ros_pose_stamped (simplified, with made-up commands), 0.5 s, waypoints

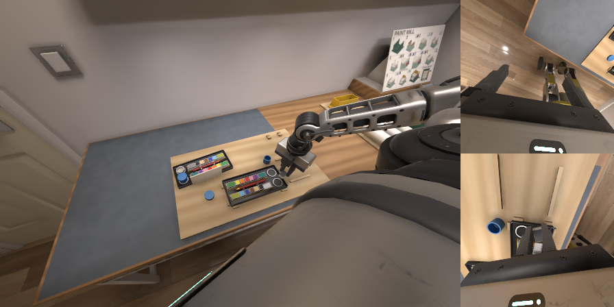R 248 -390 61, 0 0 -100, -99 -12 0, 18. L 300 300 321, 0 0 -100, 0 -100 0, 110. Base. Head -34 50. Camera 104 -43 534, 53 -36 -77, -56 -83 0
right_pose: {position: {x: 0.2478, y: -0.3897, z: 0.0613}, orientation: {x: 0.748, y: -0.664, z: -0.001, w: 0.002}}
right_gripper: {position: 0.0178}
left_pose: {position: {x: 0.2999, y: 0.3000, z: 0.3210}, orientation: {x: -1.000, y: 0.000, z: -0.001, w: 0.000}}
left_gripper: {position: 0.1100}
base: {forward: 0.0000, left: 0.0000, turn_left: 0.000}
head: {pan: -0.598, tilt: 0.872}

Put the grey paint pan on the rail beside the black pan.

right_pose: {position: {x: 0.2502, y: -0.3293, z: 0.0501}, orientation: {x: 0.623, y: -0.782, z: 0.000, w: -0.001}}
right_gripper: {position: 0.0000}
left_pose: {position: {x: 0.2999, y: 0.3000, z: 0.3210}, orientation: {x: -1.000, y: 0.000, z: 0.000, w: 0.000}}
base: {forward: -0.0001, left: 0.0000, turn_left: 0.000}
